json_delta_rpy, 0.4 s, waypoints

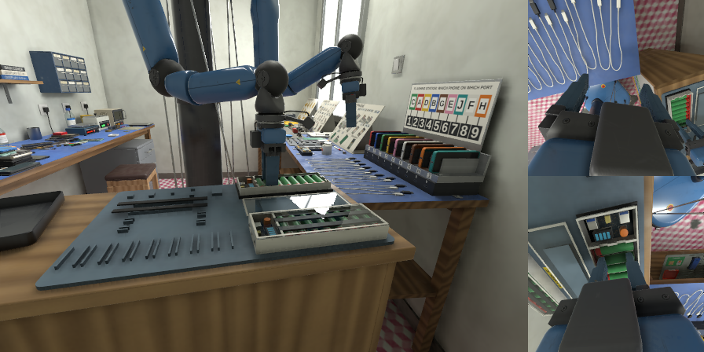R 453 0 903, 1 0 -100, -95 32 0, 36. L 377 359 1009, 14 6 -99, 65 -76 4, 94. Base. Camera 927 -296 1102, -81 48 -33, 51 86 1

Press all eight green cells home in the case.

{"right": {"position": {"x": 4.8, "y": 14.5, "z": 4.7}, "rotation": {"roll": -0.1, "pitch": 0.4, "yaw": 0.0}}, "left": {"position": {"x": 2.8, "y": 0.5, "z": -1.4}, "rotation": {"roll": 0.0, "pitch": 0.2, "yaw": 0.0}}, "base": {"forward": 0.4, "left": 0.1, "turn_left": 0.0}}
